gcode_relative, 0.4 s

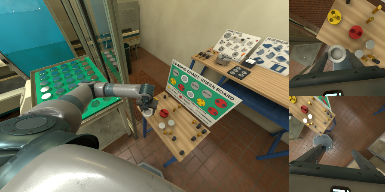R 333 -361 484, 0 0 -100, 0 -100 0, 128. L 487 174 119, 14 2 -99, 15 -99 0, 76. Base. Head 25 50. Camera 125 31 762, 58 27 -77, 42 -91 0

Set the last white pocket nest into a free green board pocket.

T1 G91 G1 X-0.1 Y0.3 Z0.1
T2 G91 G1 X-40.7 Y87.7 Z0.0 A0.1 B-0.3 C14.4 S66.1
